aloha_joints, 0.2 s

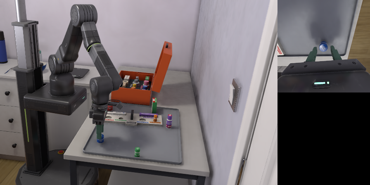R joints 40 50 74 0 55 -51, 452 -420 880, 0 0 -100, 18 -98 0, 47. Torso joints 457. Camera 800 -1412 1511, -17 91 -38, 98 21 6
[0.707, 0.880, 1.294, 0.003, 0.962, -0.886, 0.43, 0.457]

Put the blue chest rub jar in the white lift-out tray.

[0.708, 0.906, 1.299, 0.003, 0.930, -0.887, 0.43, 0.457]
